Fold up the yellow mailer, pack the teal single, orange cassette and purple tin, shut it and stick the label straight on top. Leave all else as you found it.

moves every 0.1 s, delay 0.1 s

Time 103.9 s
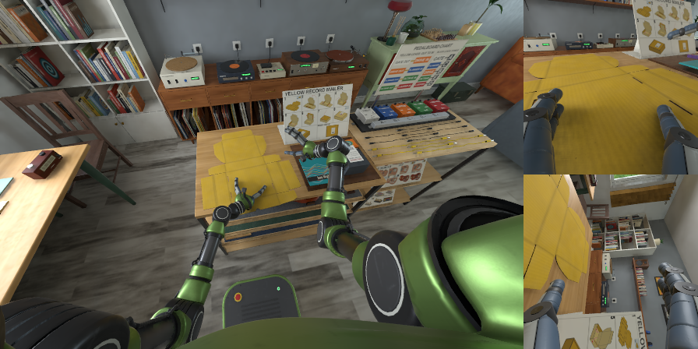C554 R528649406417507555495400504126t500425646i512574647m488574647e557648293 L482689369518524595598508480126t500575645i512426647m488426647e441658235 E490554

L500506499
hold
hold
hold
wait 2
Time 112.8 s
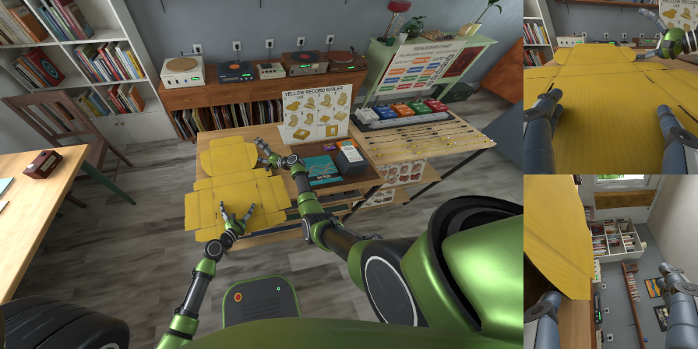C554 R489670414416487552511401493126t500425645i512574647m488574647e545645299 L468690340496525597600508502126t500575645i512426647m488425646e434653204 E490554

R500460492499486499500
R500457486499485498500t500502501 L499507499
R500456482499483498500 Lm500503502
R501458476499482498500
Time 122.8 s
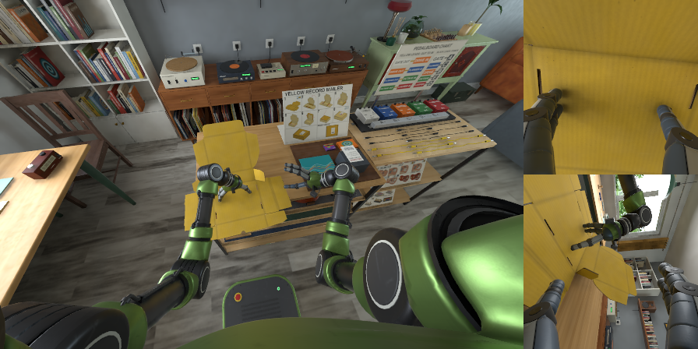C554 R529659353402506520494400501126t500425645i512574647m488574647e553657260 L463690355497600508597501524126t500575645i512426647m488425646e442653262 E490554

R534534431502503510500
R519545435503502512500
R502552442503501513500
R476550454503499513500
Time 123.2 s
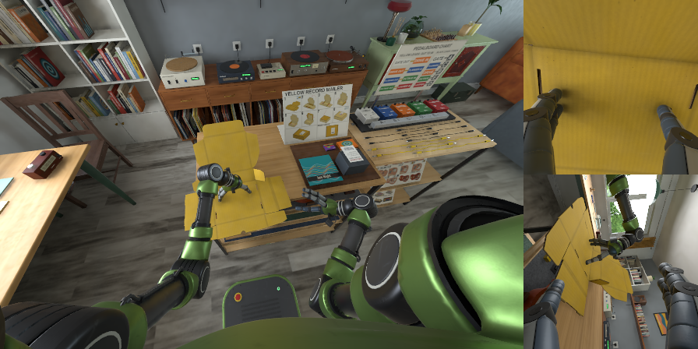C554 R540672329403493524507400498126t500425645i512574647m488574647e543658245 L463690355497600508597501524126t500575645i512426647m488425646e442653262 E490554

R453541467502497511500
R436528479502496508500 Lm500506503
R429516486501495506500
R430506491501495504500 Lt500498502
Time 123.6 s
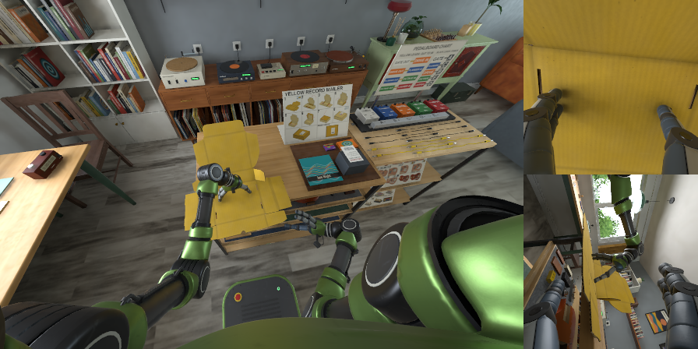C554 R524685318404479520520402495126t500425645i512574647m488574647e539656233 L463690355497600508597501524126t500575645i512426647m488426647e442653263 E490554

R435500495500495503500
R444496499500496501500
R455494502
R472495503500499500500
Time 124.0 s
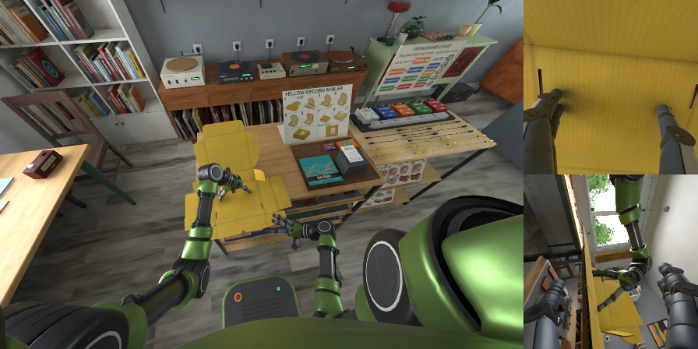C554 R502685317404476514524403496126t500425645i512574647m488574647e545655228 L463690356497600508597501524126t500575646i512426647m488426647e442653263 E490554

Lt500498500
Lm500505501
hold
hold
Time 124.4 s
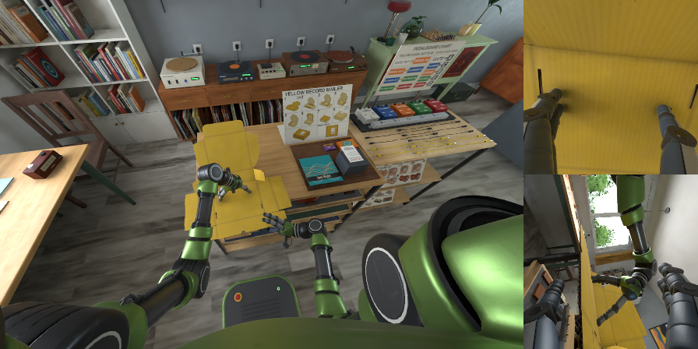C554 R497685317404475514524403496126t500425645i512574647m488574647e547655227 L463690355497600508597501524126t500575646i512426647m488426647e442653263 E490554

R500489496 L500506498
R501479493500500499500 L500507498t500497501
R500470494500500497500 L500508498
R497466498499501495500 L500509498
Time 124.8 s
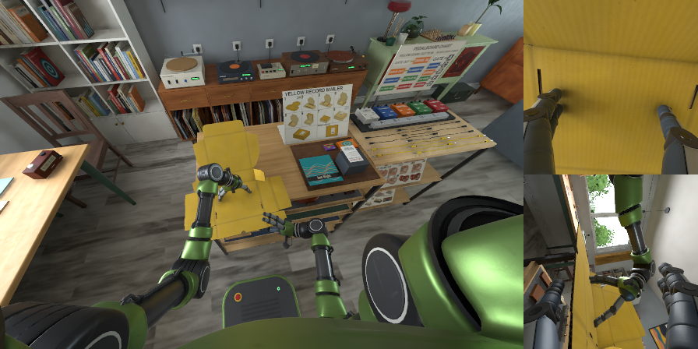C554 R497680316404476514523403496126t500425645i512574647m488574647e546654224 L463690355497600508597501524126t500575645i512426647m488425646e442653263 E490554

R494466504499501493500
R493467508499501493500 L500510498m500506503
R492470514499501493500t500504502 Lm500507503
R491474519499502493500
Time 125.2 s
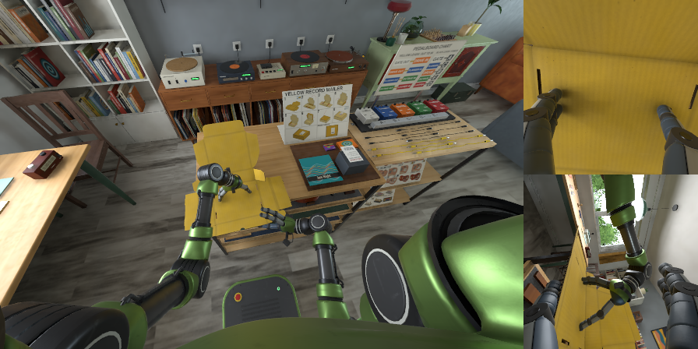C554 R495669317402485515515401497126t500420643i512574647m488574647e548653223 L463690356497600508597501524126t500575645i512426647m488425646e442653263 E490554

R489480523499502493500t500508504 L499510498
R489484526499502493500t500510505
R488490528500501494500t500512506 Lm500508503
R488495530500501494500t500512506
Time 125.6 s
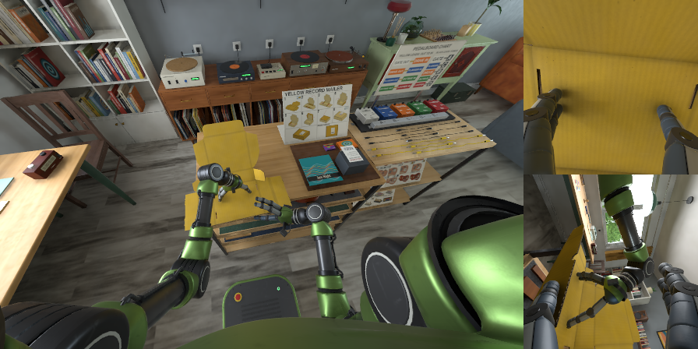C554 R491663325402494517506400500126t500419643i512574647m488574647e550656231 L463690356497600509597501524126t500575645i512426647m488425646e442653263 E490554

R488501529500501494500t500512505
R488506528500501494500
R489511525500501494500 Lm500508503
R490515521500501494500t500501500
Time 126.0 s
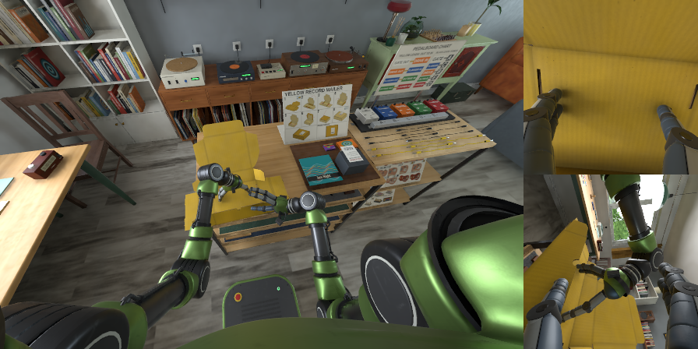C554 R487663335402502518498400501125t500431648i512574647m488574647e550657241 L463690356497600509597501525126t500575645i512426647m488425646e442653263 E490554

R492516517501501495500t500499499 Lm500509503
R493515514501501496500t500497499
R494514513t500493497
R494513511t500488496
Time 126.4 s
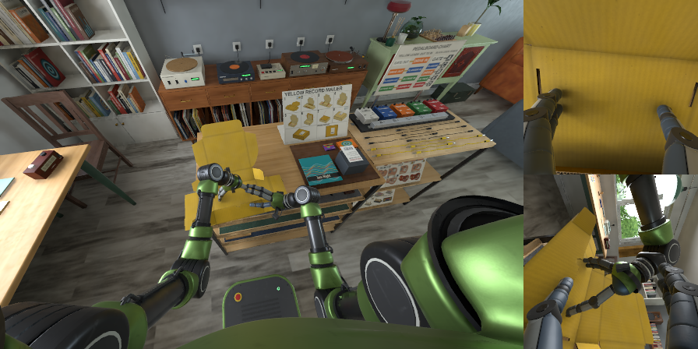C554 R486667339402509518491400504119t500438650i512574647m488574647e549658247 L462690357496599509597501525126t500575645i512426647m488425646e442653264 E490554

R495511509t500485495
R496508507t500480493 Lt500498502m500510504
R497501503504501502500t500476491
R499494498504501504500t500473490
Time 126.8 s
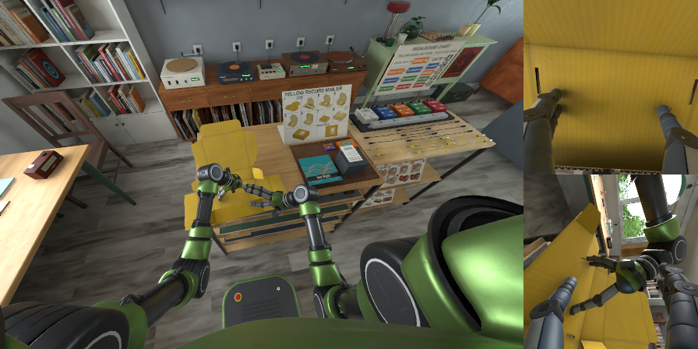C554 R485668340402510518490401504116t500441650i512574647m488574647e549658247 L462690357497599510597501525126t500575646i512426647m488425646e442653264 E490554

R503488490504500506500t500472488 Lm500510504
R508487482504500508500t500474488 Lt500497501
R512490473503499508500t500477488
R513492470503499509500 Lm500510503
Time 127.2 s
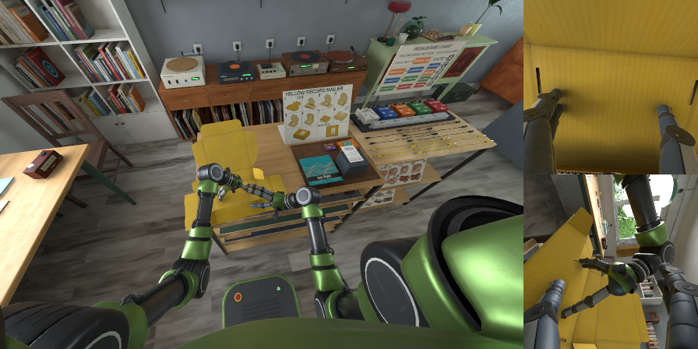C554 R487663335402503518497400501126t500417642i512574647m488574647e550657239 L463690356497600509597501525126t500576646i512426647m488426647e442653263 E490554

R512498469502499508500t500495497 L500509497t500497500
R511503471502499508500t500501501 L500508497
R509507476501499506500t500508505
R507508482501499505500t500513507 L501507497m500511504
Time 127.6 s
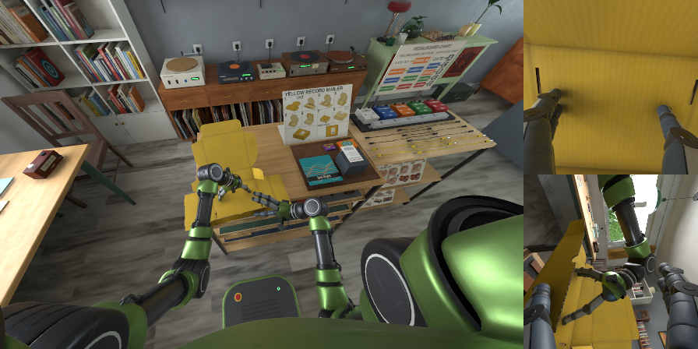C554 R492662325402493517507400499126t500410638i512574647m488574647e549655228 L463690356496600508597501525126t500576645i512426647m488425646e442653263 E490554

R504506489t500513507
Lt500496502
Rt500505502
hold
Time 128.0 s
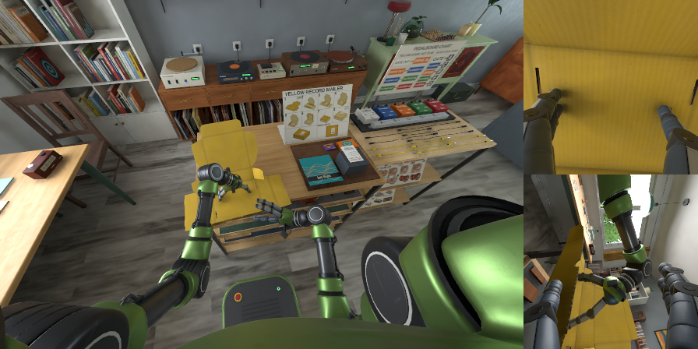C554 R493664321402490517510401498126t500425646i512574647m488574647e549654225 L463690356496600508597501525126t500575645i512426647m488425646e442653263 E490554

hold
R517501502500499498500
R534502506500499495500 Lt500496502m500512504
R551504510500499490500
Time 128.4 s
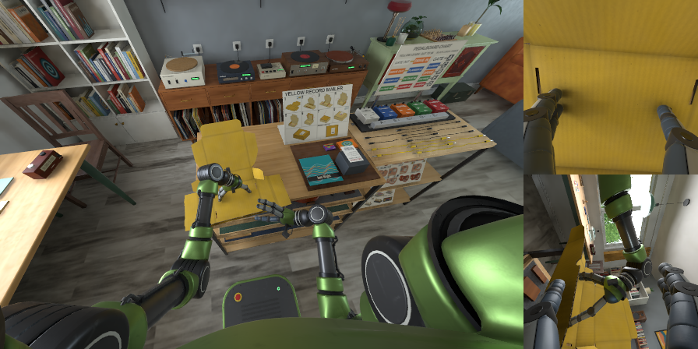C554 R498664322402492516508400498126t500425645i512574647m488574647e547655227 L463690356497600509597501525126t500575645i512426647m488425646e442653263 E490554

R558505513499498485500
R555505516497499484500
R546503520496499485500
R525498527 Lt500496502
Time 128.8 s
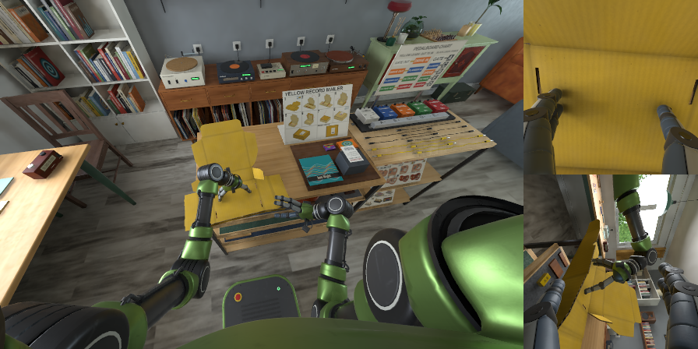C554 R517667328402510515490400501126t500425645i512574647m488574647e545657238 L463690356497600509597501525126t500575645i512426647m488425646e442653263 E490554

R505491534
R488488535500500498500
R479488531500500499500 Lm500513504
R473489525
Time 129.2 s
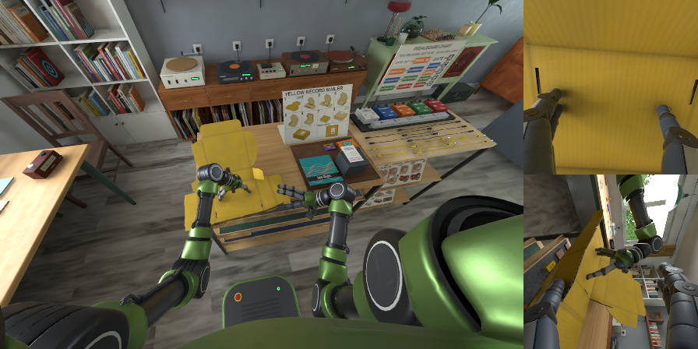C554 R516664339402514514486401502126t500425645i512574647m488574647e549658250 L463690356497600509597501525126t500575646i512426647m488425646e442653262 E490554

R470491520
R468492515
R466493510
R465494504
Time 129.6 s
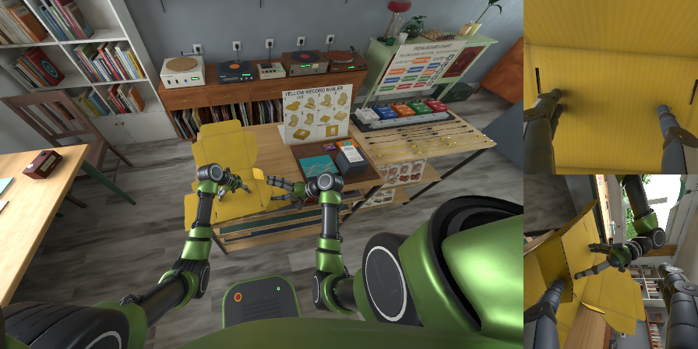C554 R505661346402514514486401502126t500424645i512574647m488574647e549658255 L463690355497600509597501525126t500575646i512426647m488426646e442653262 E490554

R466496499
R468498494t500501501
R471501489
R475502486500497500500
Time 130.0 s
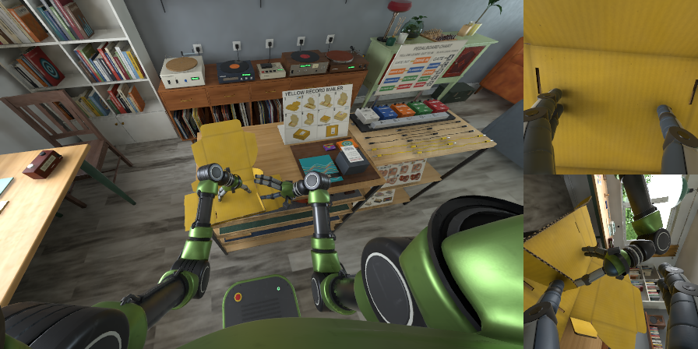C554 R493660344402514514486401502126t500424645i512574647m488574647e549658254 L463690355497600509597501525126t500575646i512426647m488426646e442653262 E490554

R479503485500494500500
R485502487500493500500
R491502490500494501500 Lm500513504
R501499500500501501500 Lt500496501
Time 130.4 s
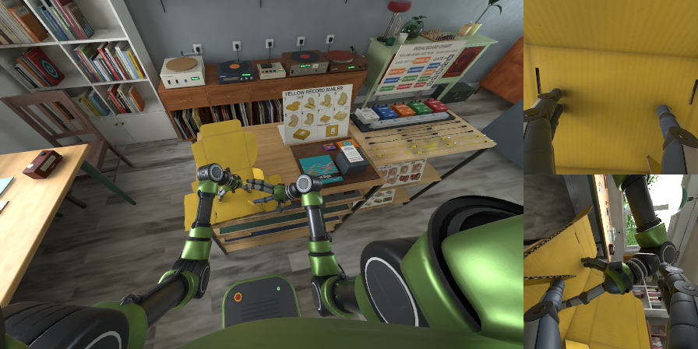C554 R487661340401514508486401501126t500425646i512574647m488574647e549658253 L463690356497600509597501525126t500575646i512426647m488426646e442653262 E490554

R512497510500507501500
R525497517500508500500
R534498517
R540500512
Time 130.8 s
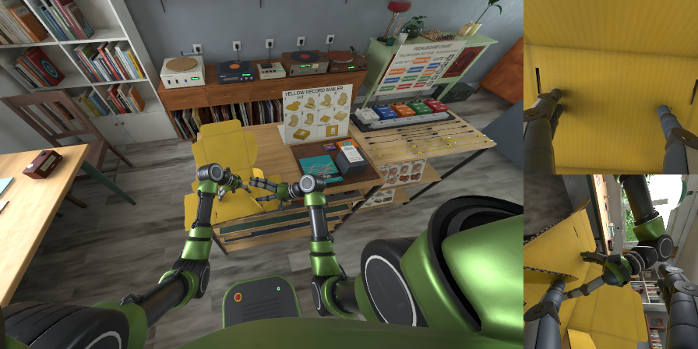C554 R494660344402514514486401502126t500425646i512574647m488574647e549658254 L463690356496600509597501525126t500575645i512426647m488426646e442653262 E490554

R542501505
R538504496
R533504490 Lt500495502
R531505480501502502500
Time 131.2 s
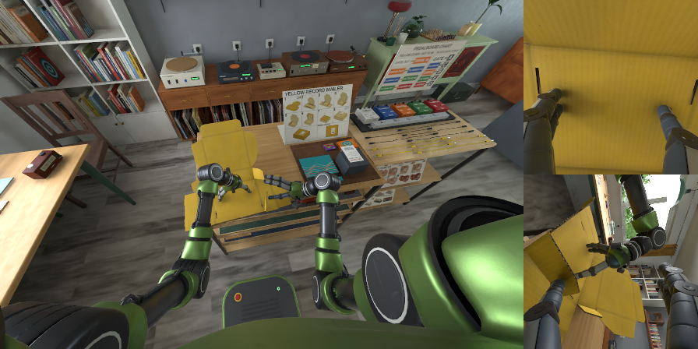C554 R508661344402514514486401502126t500425646i512574647m488574647e549658254 L463690355496600509597501525126t500575645i512426647m488426646e442653262 E490554

R534506473501503505500 Lm500514505
R538515464502506510500
R538525460503507514500
R529541465505509518500
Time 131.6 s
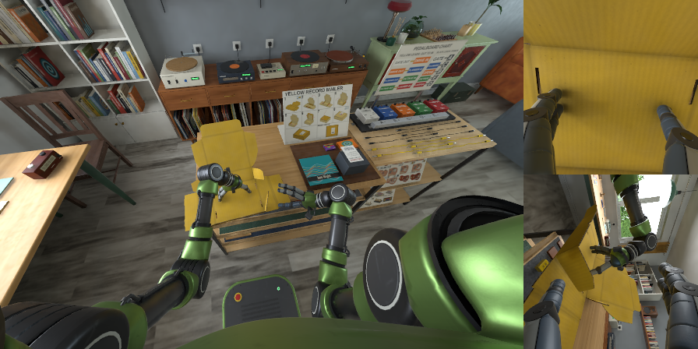C554 R521666334402503521497400500126t500425646i512574647m488574647e545657242 L463690356496600509597501525126t500575645i512426647m488426647e442653262 E490554

R516550477505510519500
R498546498504509517500
R484532515503507512500 Lt500496503
R477516525502504506500
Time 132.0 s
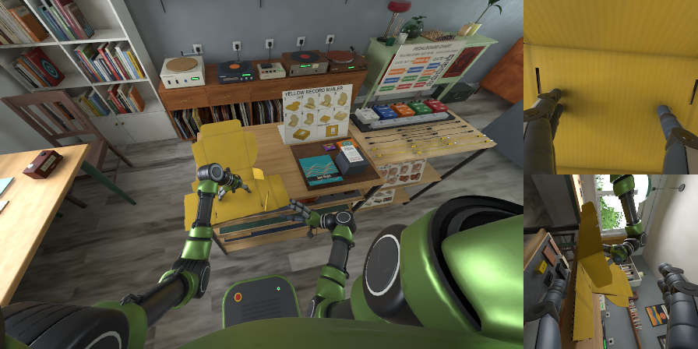C554 R523680331407481530518402494126t500425646i512574647m488574647e542656237 L463690356496600509597501525126t500575645i512426647m488426647e442653263 E490554

R478505525501503502500 Lm500514504
R487492518 Lt500495502
R496482510499501498500
R499475504498500495500
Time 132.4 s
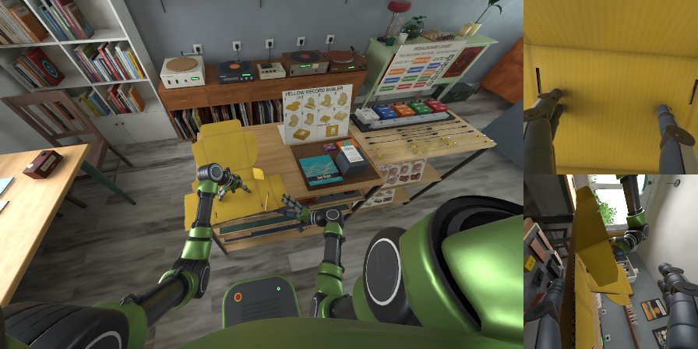C554 R518679338408480533519402493126t500425646i512574647m488574647e545657239 L463690356497600509597501525126t500575646i512426647m488426647e442653263 E490554

R497473501497500492500
R491472500497500491500 Lt500495501
R487472500497500490500t500501500
R483474499497500490500
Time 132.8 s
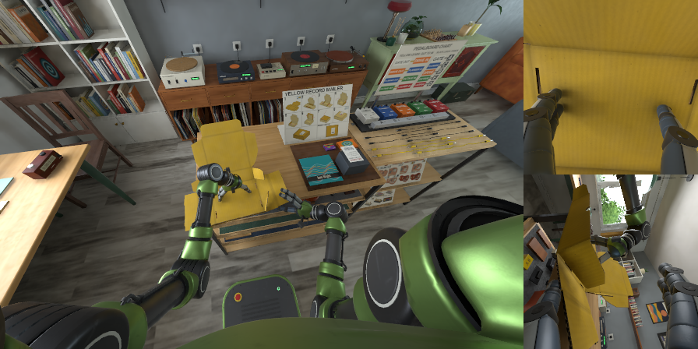C554 R515670338406491533508400497126t500421644i512574647m488574647e545657237 L463690356497600509597501525126t500575645i512426647m488426646e442653262 E490554

R480476498497500491500t500504501
R479480498t500507503
R479484498499500498500t500508503
R480489499t500509504
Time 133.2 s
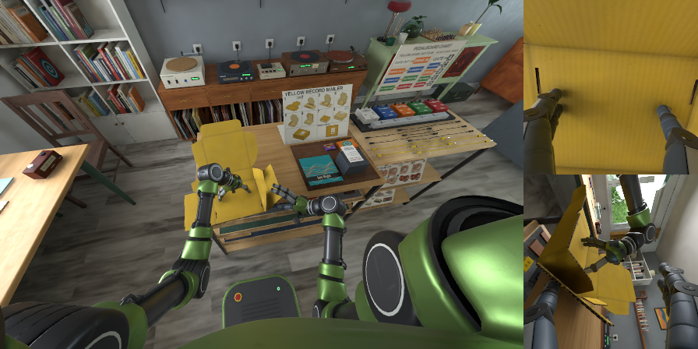C554 R508664338406500533500400500126t500420643i512574647m488574647e546656235 L463690356496600509597501525126t500575645i512426647m488426646e442653262 E490554

R481492500t500510504 Lt500496502
R486496500t500509504
Rt500508503
R504501499
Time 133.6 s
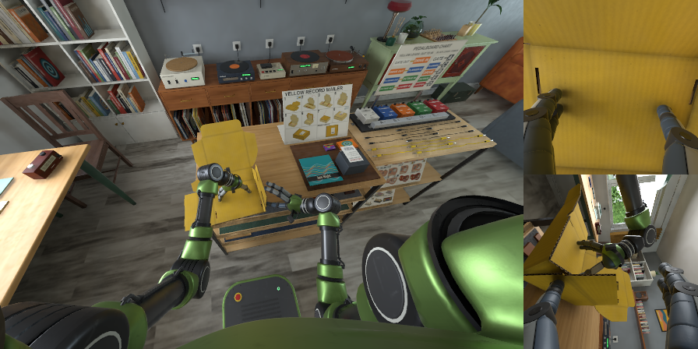C554 R503662338406501533499400500126t500426646i512574647m488574647e547656234 L463690356497600509597501525126t500575645i512426647m488426646e442653263 E490554

R514504499
R521509499t500504502
R524514500501500503500t500502501
R523519501502500506500t500500501
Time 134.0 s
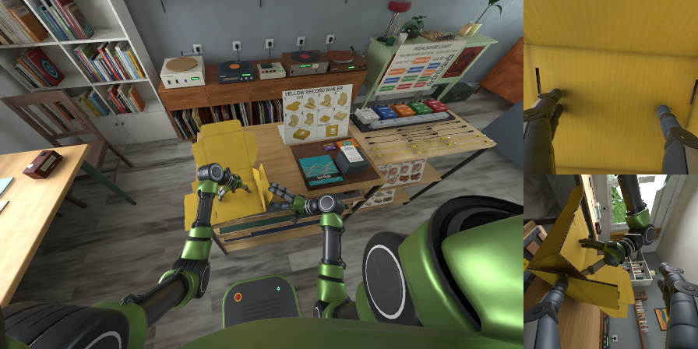C554 R509664338406499533501400499126t500430647i512574647m488574647e546656235 L463690356496600508597501525126t500575645i512426647m488426647e442653263 E490554

R521521501502500508500t500498500
R517520500503500508500t500497499
R512516500502500507500t500496498
R506510500 Lt500495502
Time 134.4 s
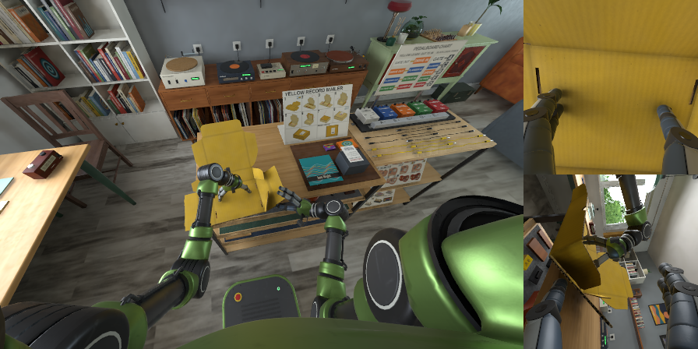C554 R516671338406489533510401496126t500427647i512574647m488574647e544657237 L463690356496600508597501525126t500575645i512426647m488426647e442653263 E490554

hold
R501501499
hold
R500500499
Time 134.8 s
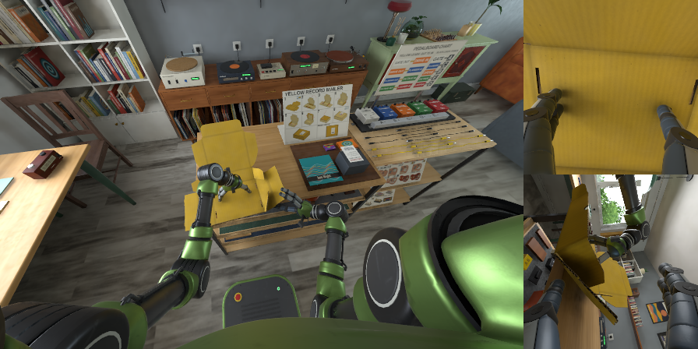C554 R517672339406488533512401496126t500425646i512574647m488574647e544657238 L463690356496600508597501525126t500575645i512426647m488426647e442653263 E490554

R502499498t500504500i500496500m500496500 L500506497
R514497492499501500500t500512500i500488500m500488500 L500500497
R528491485497503500500 L500492498
R539480488491508500500t500511499i500489499m500489499 L499477499501502500500
R543468497485513501500t500510499i500489499m500489499 L495462502504504500500t500498501m500506502
